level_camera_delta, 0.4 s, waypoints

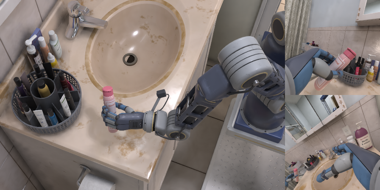R 232 941 1094, -56 15 -82, -83 1 56, 81, tips 13 -10 103, 18 89 104, 3 90 105, -11 90 102. L -109 1087 587, -71 31 64, 71 37 61, 28, tips 12 -13 104, 18 -54 105, 3 -53 106, -10 -53 102. Camera 2070, -1 86 50, 100 1 0

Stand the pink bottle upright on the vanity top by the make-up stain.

R500500500500500500500 L510507480531516504485t499478495i499511497m501508497r500504499
